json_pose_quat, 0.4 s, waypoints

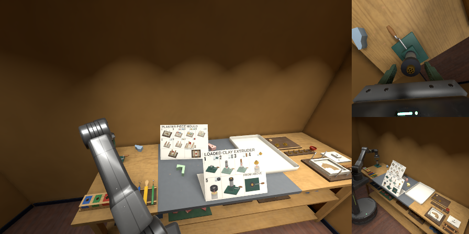R 757 214 158, 0 0 -100, -73 68 0, 75. Base. Camera -81 -30 796, 84 -31 -45, -34 -94 0
{"arm": {"position": [0.757, 0.214, 0.158], "rotation": [0.002, -0.400, 0.916, 0.001], "gripper": 0.075}, "base": [0.000, 0.000, 0.000]}

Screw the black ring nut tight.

{"arm": {"position": [0.757, 0.215, 0.173], "rotation": [0.001, -0.402, 0.916, 0.001]}}
